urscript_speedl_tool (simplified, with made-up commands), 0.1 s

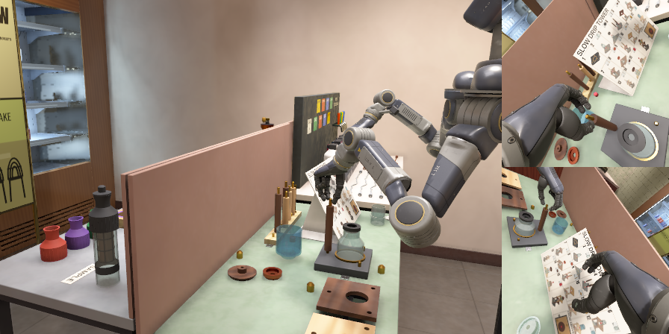R 418 259 1501, 0 100 0, -94 0 -33, 65, tips 15 7 124, 24 87 126, 6 87 125, -10 40 66, -21 39 60. L 254 350 1186, -2 100 3, 48 3 -88, 23, tips 15 -29 124, 23 -67 125, 6 -67 125, -10 -43 56, -22 -42 51. Base. Camera 559, 0 21 98, 100 -1 0

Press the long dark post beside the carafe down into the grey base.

right: speedl(in_tool([0.000, 0.000, 0.000, 0.00, 0.00, 0.00]), a=5)
right: rq_move(83)
right: set_thumb([0.000, 0.000, 0.000])
right: set_index([0.000, 0.000, 0.000])
right: set_middle([0.000, 0.000, 0.000])
right: set_ring([0.000, 0.000, 0.000])
right: set_little([0.000, 0.000, 0.000])
left: speedl(in_tool([-0.003, -0.101, -0.034, -0.16, 0.05, -0.01]), a=5)
left: rq_move(127)
left: set_thumb([0.000, 0.031, 0.000])
left: set_index([0.000, -0.013, 0.010])
left: set_middle([0.000, -0.033, 0.000])
left: set_ring([0.000, 0.000, 0.000])
left: set_little([0.000, -0.010, -0.010])
set_base([0.000, 0.000, 0.00])
